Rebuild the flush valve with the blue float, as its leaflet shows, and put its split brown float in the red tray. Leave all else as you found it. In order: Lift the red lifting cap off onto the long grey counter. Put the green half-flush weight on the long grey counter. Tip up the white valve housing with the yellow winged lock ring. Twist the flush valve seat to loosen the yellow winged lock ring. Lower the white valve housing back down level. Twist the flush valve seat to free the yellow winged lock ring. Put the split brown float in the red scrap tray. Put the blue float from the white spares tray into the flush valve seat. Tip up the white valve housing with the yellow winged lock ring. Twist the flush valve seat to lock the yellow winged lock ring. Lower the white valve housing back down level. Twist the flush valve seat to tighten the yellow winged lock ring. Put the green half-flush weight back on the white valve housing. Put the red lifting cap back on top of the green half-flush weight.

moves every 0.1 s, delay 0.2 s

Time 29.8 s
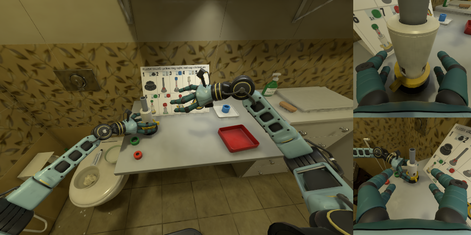C542 R507565351414540532536504593080t519451631i519548631m481548631r481452631e601584289 L464610366567535566570500429095t519555632i519444631m481445631r481556631e399591258 E489541

R497501500470514516500 Lt500490500i500511500m500512500r500489500
R496501500467515517500 Lt500490500i500511500m500512500r500489500
R496502500465515518500t500499500 Lt500490500i500511500m500499500r500489500
R496502500463515519500 Lt500490500i500511500m500499500r500501500
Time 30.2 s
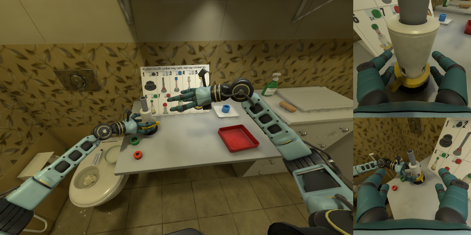C543 R506566351413536532545533583106t519439631i519561631m481561631r481438631e601586288 L464610366567535566570500429072t519544632i519456631m481455631r481546631e399591258 E489541

R496502500461515520500 Lt500497500i500502500m500502500r500499500
R495502501458515522500 Lt500497499i500508499m500514500r500489500
R495503501455515524500 Lt500489497i500520496m500529497r500474497
R494503501452515526500e492516494 Lt500479495i500534490m500542491r500459491
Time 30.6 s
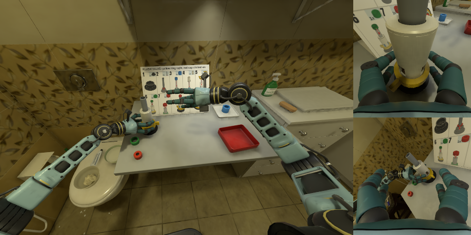C542 R504566351411531533545571554107t519438631i519562631m481562631r481438631e600589287 L464610366567535566570500429056t519536632i519464631m481454631r481545631e399591258 E489541

R494503501449515527500e491517494 L500497499t500479495i500532489m500544489r500457489
R494503501446515528500 L500487498500499499500r500457489
R493503502443514529500 L500475498499498497500
R493503501440513530500 L501465498495495493500
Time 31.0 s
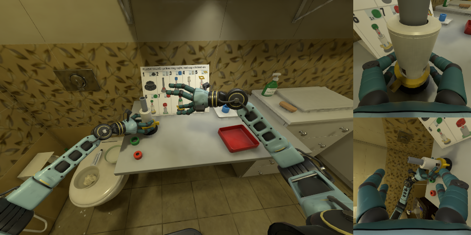C543 R503567352408522533525597503107t519438631i519562631m481562631r481438631e598593285 L464610366567535566570500429045t519532630i519470630m481456631r481544631e399591258 E489541

R494503501438512531500 L501461498490493489500t500482496
R494503501436510532500 L502462498486490485500
R494504501434509533500 L502466498484489483500
R493503501432507533500 L502471498484488482500
